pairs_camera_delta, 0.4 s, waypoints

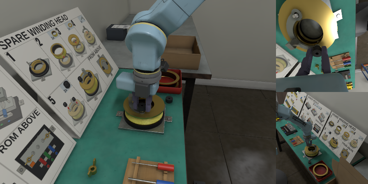R 23 40 502, 1 83 56, 94 19 -29, 24. Camera 1171, -1 -83 -56

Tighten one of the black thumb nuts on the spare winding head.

position x=-7 y=+4 z=-6 rotation rx=+0.7 ry=+42.2 rz=+28.0 grip=-24
